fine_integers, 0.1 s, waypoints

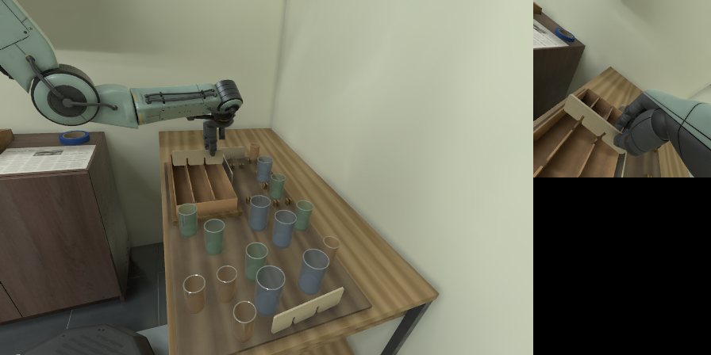R 586 -223 939, 7 4 -100, 80 60 8, 0, tips 19 47 148, 30 66 150, 8 64 150, -14 51 67. Base. Camera -159 -619 1331, 84 21 -50, 30 -95 10
58639,-22263,93872,13890,27723,1082,0,1919,4710,14841,3026,6597,14974,810,6444,15002,-1425,5145,6708,0,0,0

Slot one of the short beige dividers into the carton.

58557,-22312,93609,13593,27877,1089,15,2008,6149,14345,2978,6038,14706,721,5717,14631,-1428,5148,6700,-48,0,0
